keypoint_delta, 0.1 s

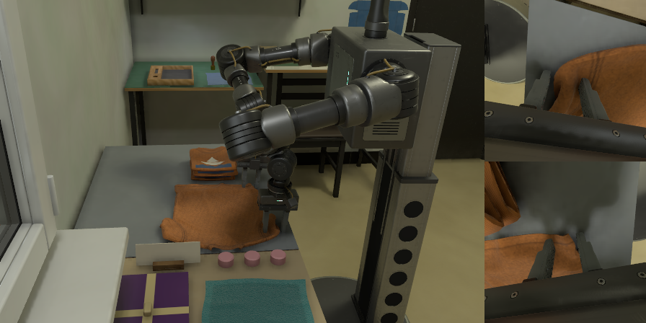R 49 756 1401, -8 100 -1, 99 8 11, 33. L 116 757 1132, -5 100 -1, -99 -5 -11, 43. Base. Camera 770, 1 43 90, 100 -3 0

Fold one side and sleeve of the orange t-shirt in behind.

R499503500 L499502500 B500500500
